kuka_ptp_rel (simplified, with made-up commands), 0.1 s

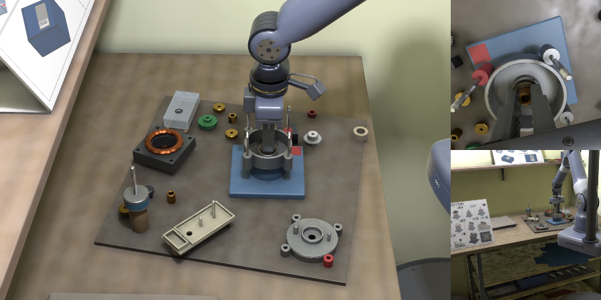R joints 27 37 94 0 48 -5, 443 -192 91, 0 0 -100, 37 93 0, 15. Torso joints 476. Camera 823 742 942, -23 -72 -65, -95 32 -2

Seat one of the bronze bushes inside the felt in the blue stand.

PTP_REL {A1 -0.05, A2 -0.28, A3 0.03, A4 -0.12, A5 0.15, A6 0.13}
GRIP(0.0)
